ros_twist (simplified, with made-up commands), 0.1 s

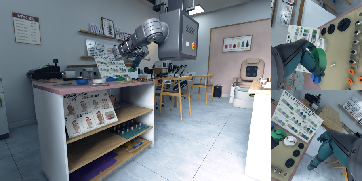R 542 -333 1101, 0 0 -100, 100 0 0, 96, tips 15 -12 123, 21 106 124, 4 106 125, -13 107 122. L 522 -114 916, 32 44 -84, -81 59 0, 83, tips 15 3 125, 24 -95 126, 6 -95 126, -11 -43 55. Base. Camera -437 950 916, 65 -75 -15, -76 -65 0

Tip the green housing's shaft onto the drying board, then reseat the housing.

right_twist: {linear: {x: 0.000, y: 0.000, z: 0.000}, angular: {x: 0.00, y: 0.00, z: 0.00}}
right_gripper: {position: 0.096}
right_thumb: {thumb_x: 0.000, thumb_y: 0.000, thumb_z: 0.000}
right_index: {index_x: 0.000, index_y: 0.000, index_z: 0.000}
right_middle: {middle_x: 0.000, middle_y: 0.000, middle_z: 0.000}
right_ring: {ring_x: 0.000, ring_y: 0.000, ring_z: 0.000}
left_twist: {linear: {x: 0.016, y: 0.055, z: 0.001}, angular: {x: 0.11, y: -0.13, z: 0.00}}
left_gripper: {position: 0.068}
left_thumb: {thumb_x: 0.000, thumb_y: 0.000, thumb_z: 0.000}
left_index: {index_x: 0.000, index_y: 0.000, index_z: 0.000}
left_middle: {middle_x: 0.000, middle_y: 0.000, middle_z: 0.000}
left_ring: {ring_x: 0.000, ring_y: 0.000, ring_z: 0.000}
cmd_vel: {linear: {x: 0.000, y: 0.000}, angular: {z: 0.00}}
